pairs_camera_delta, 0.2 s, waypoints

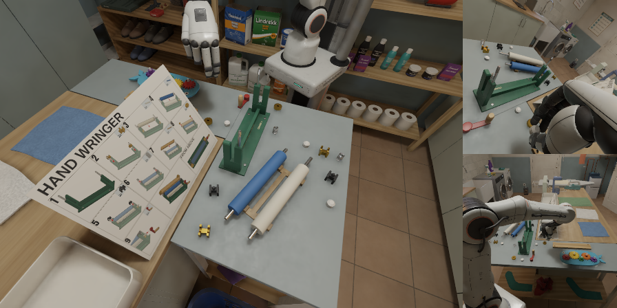R -70 -295 742, 0 60 80, 13 80 -59, 11, tips 21 51 177, 34 84 178, 9 82 178, -14 61 80, -31 59 72. Base. Camera 593, 0 -59 -81

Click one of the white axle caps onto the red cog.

position x=-38 y=-24 z=+32 rotation rx=+0.3 ry=+3.0 rz=+4.7 grip=-11 thumb thumb_x=+4 thumb_y=+21 thumb_z=-7 index index_x=-2 index_y=-11 index_z=-4 middle middle_x=-1 middle_y=-8 middle_z=-4 ring ring_x=+0 ring_y=+0 ring_z=+0 little little_x=+1 little_y=+0 little_z=+0 | base forward=+0 left=+0 turn_left=+0.0
